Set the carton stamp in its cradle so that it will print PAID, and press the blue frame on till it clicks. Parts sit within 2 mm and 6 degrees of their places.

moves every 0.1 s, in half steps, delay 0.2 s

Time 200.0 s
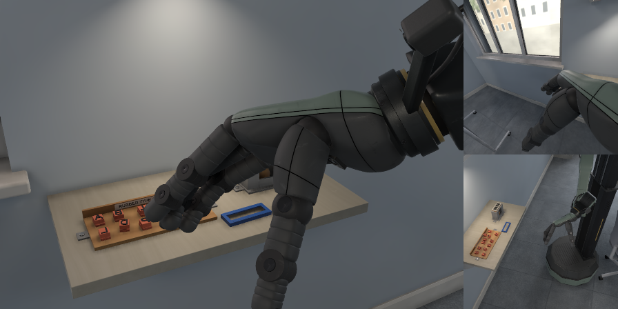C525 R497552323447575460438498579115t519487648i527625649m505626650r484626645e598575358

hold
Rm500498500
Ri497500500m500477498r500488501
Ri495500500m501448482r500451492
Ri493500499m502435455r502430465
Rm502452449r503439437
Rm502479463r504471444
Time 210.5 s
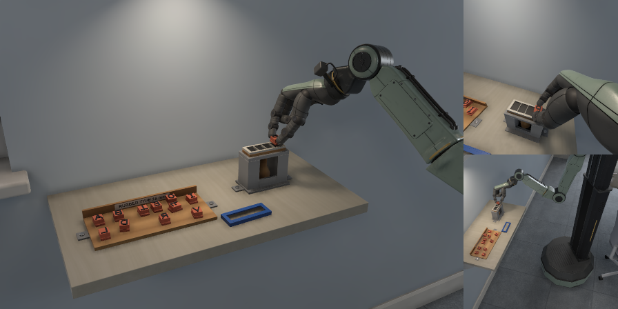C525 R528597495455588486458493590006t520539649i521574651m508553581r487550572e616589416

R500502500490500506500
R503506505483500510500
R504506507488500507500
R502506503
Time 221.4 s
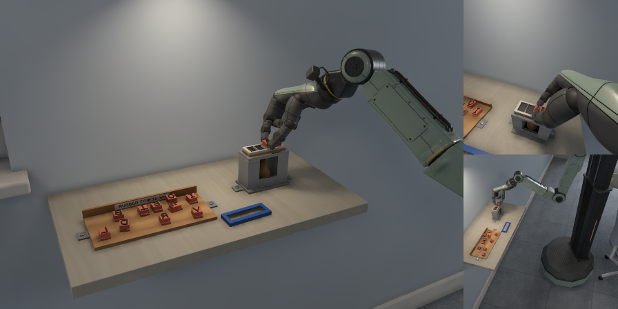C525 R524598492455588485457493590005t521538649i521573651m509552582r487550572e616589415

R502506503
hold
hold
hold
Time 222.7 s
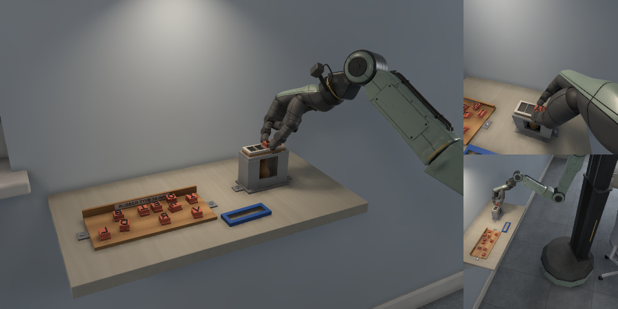C525 R524599493450584478458499591008t521537650i521575651m509552582r487550572e616589417

Rt499498500i500502500m499500506r500499506
Rt499501500m499499504
Ri500498500m499500503r500500503
Rm500501502
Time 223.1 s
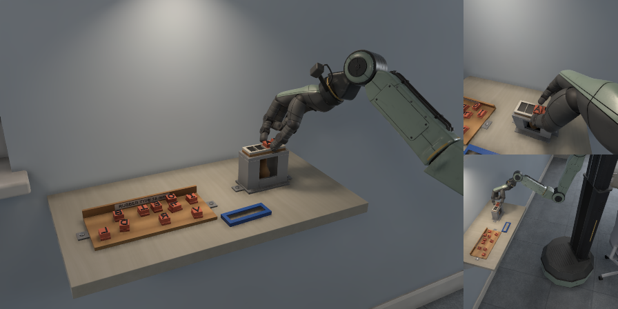C525 R524599493450584478458499591016t520531649i520581650m508552586r487548577e616589417

R498498501m500501502
R497496499
R493486495
R483478487
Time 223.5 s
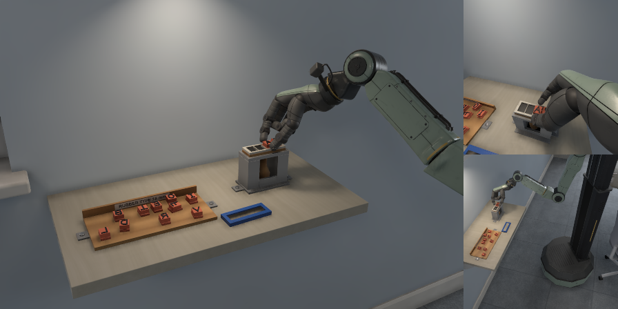C525 R524599493450584478458499591014t520533649i520579650m508552589r487548580e616589417

R464480475
R444490463
R431502453500498500500
R424512449
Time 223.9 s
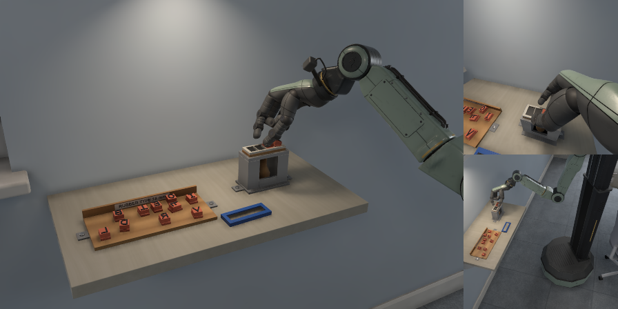C525 R518595489450584478458499591014t520533649i520579650m508552589r487548580e614588417

R423520448500498500500
R426528448
R429532449500498500500
R431538453
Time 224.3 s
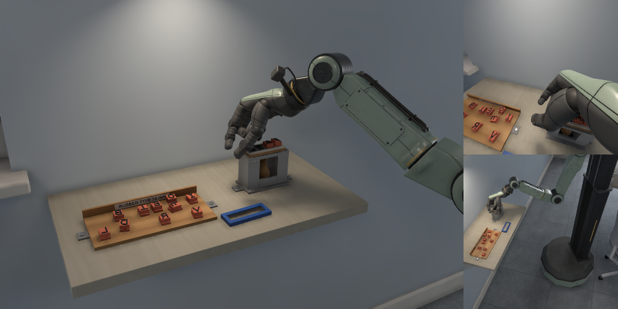C525 R502599477451584477456499590014t520533649i520579650m508552589r487548580e608587416

R438544457501498502500
R448548466
R465546476
R479538484498500501500
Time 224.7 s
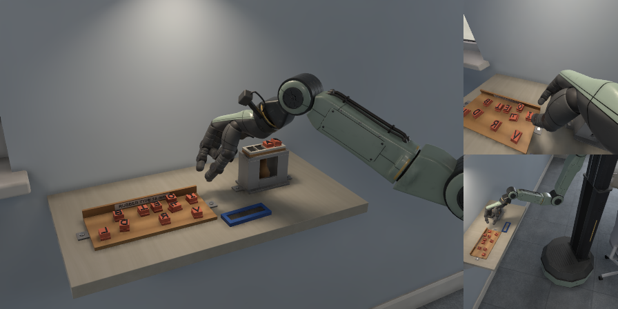C525 R487608467452584476455499589014t520533649i520579650m508552589r487548580e603587413

R491522493
hold
hold
hold
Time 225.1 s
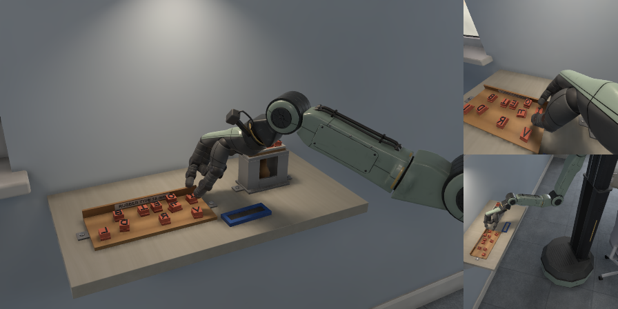C525 R483615464451584476455500589014t520533649i520579650m508552589r487548580e602586412

R500500500
hold
R498506504t500501500i500499500
R495514507
R493518509
R496518505
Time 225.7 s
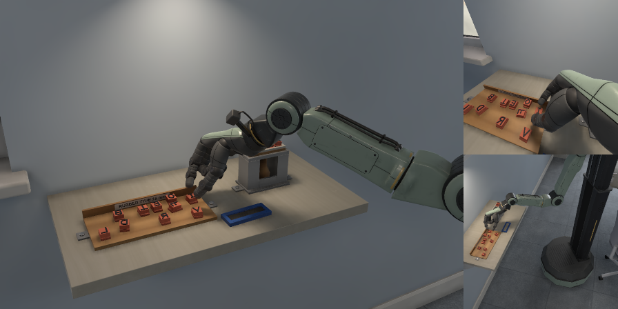C525 R482615465451584476455500589013t520533649i520579650m508552589r487548580e601586413

R500516500
R503518494
R503514494
R501506497
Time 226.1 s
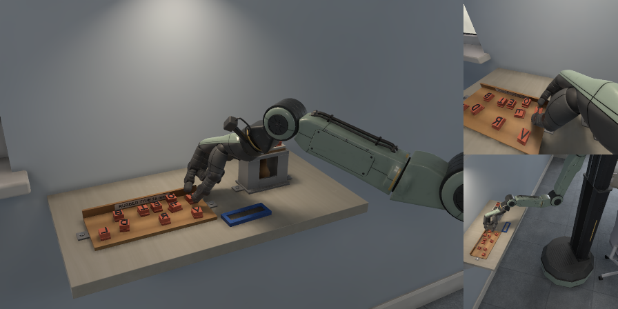C525 R482619466451584476455500589012t520534649i521578650m508552589r487548580e601586413

R500502500
Rt500502500i500499500
Rt499505500i500496500
hold
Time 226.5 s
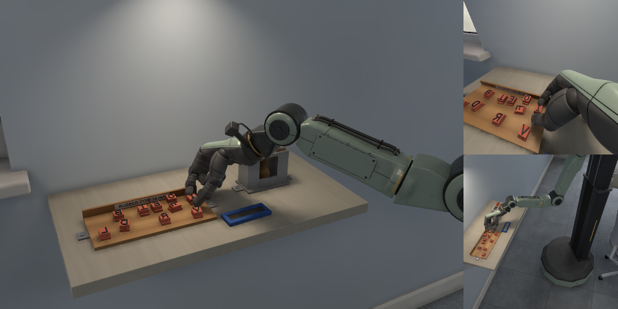C525 R482621465451584476455500589012t520534649i521578650m508552589r487548580e602586412

Rt499506500i500495500
Rt499506499i501495500
Rt499503499i500498499
Rt500506498i501496498m500500497r500500497
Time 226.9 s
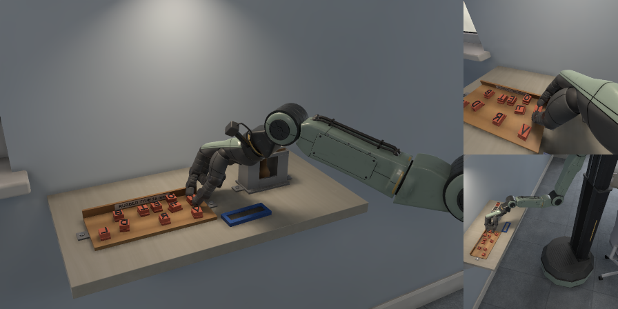C525 R482620465451584475455500589007t520537649i521574650m508552589r487548580e602586412

Rm500500496r500500496
Rt500507498i501495499
Rm500500496r500500497
Rt499505499m500500496r500500497
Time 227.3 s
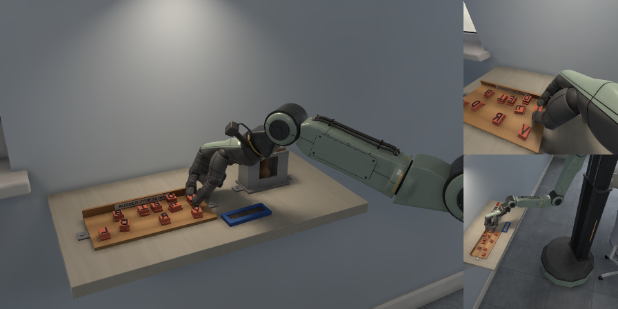C525 R482621465451584475455500589006t521539649i521574650m508553586r487549576e602586412

Rt499504499i500495499r500501497
hold
R500498500
R500482500
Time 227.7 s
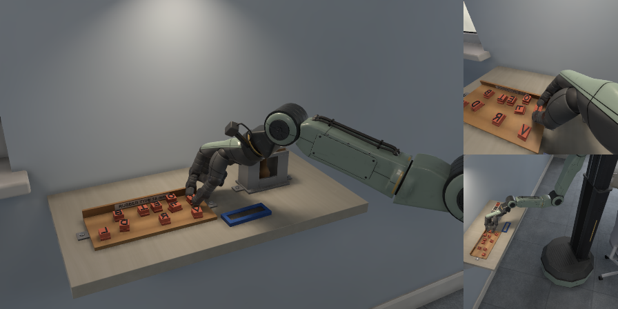C525 R482621465451584476455500589005t521539649i521574650m508553582r487549573e602586412

R504462502
R511440507502500499500
R522426515503500498500
R537424524503502498500
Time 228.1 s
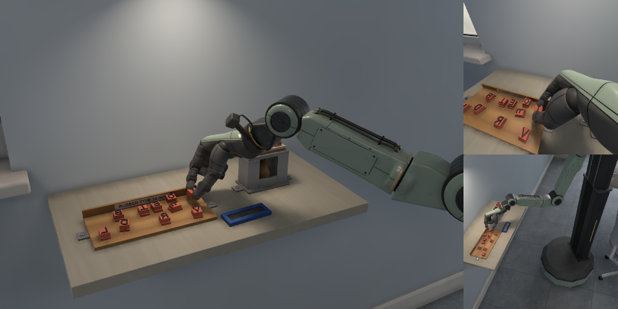C525 R483615465451584476455499589005t520539649i521574650m508553582r487549573e602586413

R552430534505504497500
R565442543505502497500
R571454546504502495500
R578468550504504495500t501505499
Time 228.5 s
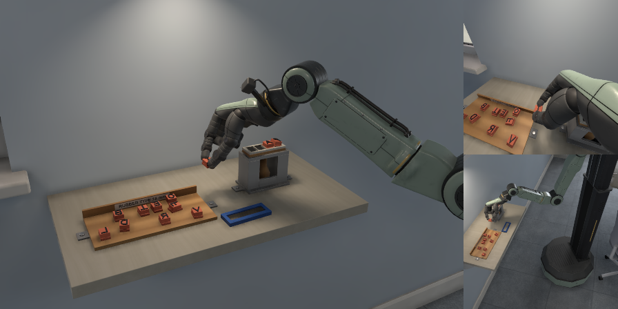C525 R492599472452585480457497590005t520539649i521574650m508553582r487549573e603586414

R580478553505504497500t501506499i501494499m500500499
R575490549505502497500m500500498r500501499
R567500544
R550510533501500497500t501505499i501495499
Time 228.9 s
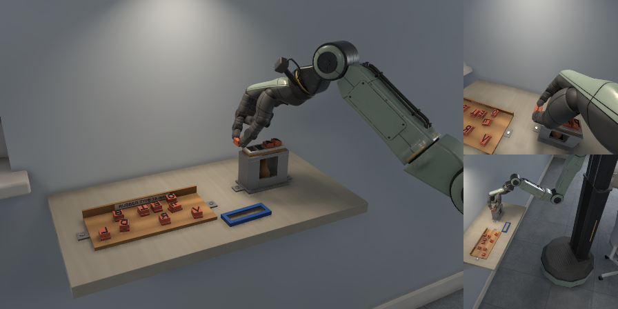C525 R509592483453587485459494591005t520539649i521574650m508553582r487549573e608587416

R534514522t501504499i500496499
R516510511t501505499i500495498m500500501
Ri500496498r500499501
R500500500502502499500
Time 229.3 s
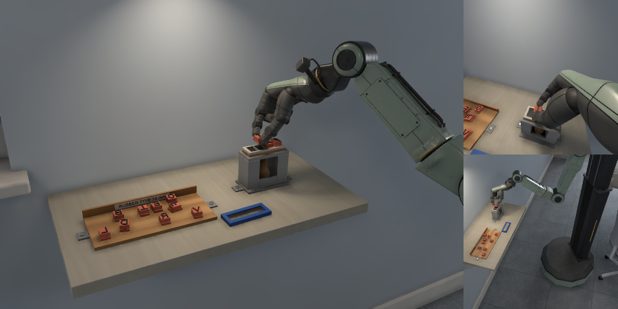C525 R519594490455588485459494591006t520539649i521574651m508553580r487550572e612588416

Rt501505499m500500501
R499500498
hold
hold
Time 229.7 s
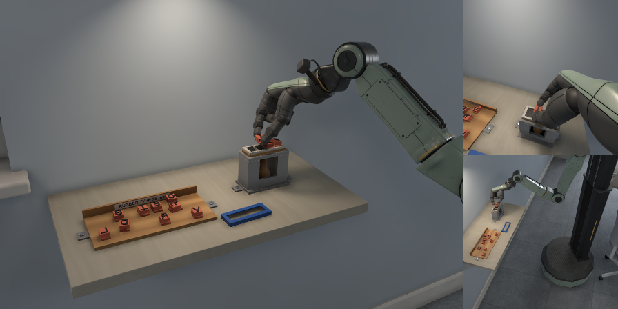C525 R519595490455588486459494591005t520539649i521574650m508553582r487549573e613588416

R501510502500498500500
R499520503498496501500
R499518503
R501510502
R501506497
